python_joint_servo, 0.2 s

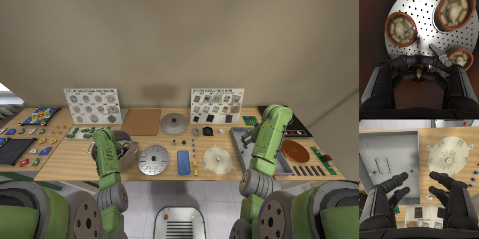R joints 30 -12 79 46 120 147 0, 455 -412 202, 0 0 -100, 0 100 0, 43, tips 18 -30 146, 18 30 146, -18 30 146, -18 -30 146. L joints 28 -20 67 47 141 112 -84, 439 399 59, 2 7 -100, 94 -34 -1, 0, tips 18 8 130, 18 -6 130, -18 -12 131, -18 13 131. Torso joints 842. Base. Head 0 49. Camera 111 0 826, 65 0 -76, 0 -100 0
right.servo_j([0.522, -0.208, 1.374, 0.798, 2.102, 2.572, 0.008])
right.gripper.move(0.043)
right.move_thumb(0.018, -0.030, 0.146)
right.move_index(0.018, 0.030, 0.146)
right.move_middle(-0.018, 0.030, 0.146)
right.move_ring(-0.018, -0.030, 0.146)
left.servo_j([0.482, -0.349, 1.177, 0.817, 2.457, 1.946, -1.461])
left.gripper.move(0.000)
left.move_thumb(0.018, 0.008, 0.130)
left.move_index(0.018, -0.006, 0.130)
left.move_middle(-0.018, -0.012, 0.131)
left.move_ring(-0.018, 0.013, 0.131)
torso.move(0.842)
base.move(0.000, 0.000, 0.000)
head.move(0.001, 0.861)

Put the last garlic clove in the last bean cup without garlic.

right.gripper.move(0.044)
left.servo_j([0.482, -0.348, 1.174, 0.816, 2.458, 1.943, -1.459])
left.gripper.move(0.015)
left.move_thumb(0.018, 0.016, 0.130)
left.move_index(0.018, -0.016, 0.130)
left.move_middle(-0.018, -0.015, 0.130)
left.move_ring(-0.018, 0.015, 0.131)
head.move(-0.002, 0.861)
